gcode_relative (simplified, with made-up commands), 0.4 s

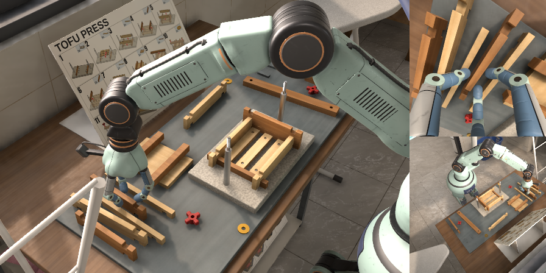R 503 317 49, 1 9 -100, -3 -100 -9, 30, tips 0 -23 147, 20 12 147, -20 12 147. Base. Camera -28 767 848, 43 -60 -68, -81 -59 1

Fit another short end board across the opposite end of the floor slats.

G91 G1 X0.2 Y-0.5 Z-0.3 A0.0 B0.0 C0.0 S21.1
M100 (thumb) 0.0 4.8 0.1
M100 (index) -3.6 -2.1 -0.1
M100 (middle) 3.9 -3.3 -0.3
